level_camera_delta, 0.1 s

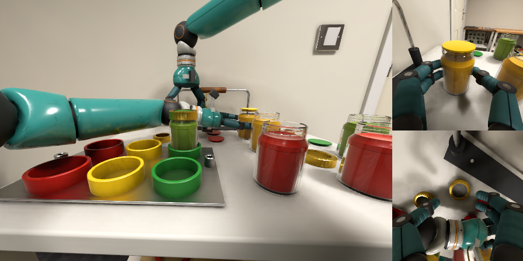R -31 55 456, 0 100 0, 87 0 50, 66, tips 0 -42 142, 12 41 143, -12 41 142. L 153 80 402, 97 17 15, 15 0 -99, 51, tips 0 33 144, 12 -34 146, -12 -34 146. Base. Camera 927, 0 25 97, 100 0 0

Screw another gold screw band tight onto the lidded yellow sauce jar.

R504506503500483500501t500500499i500500499m500500500 L500500500500500500485t500457480i500537488m500537487 B500500500
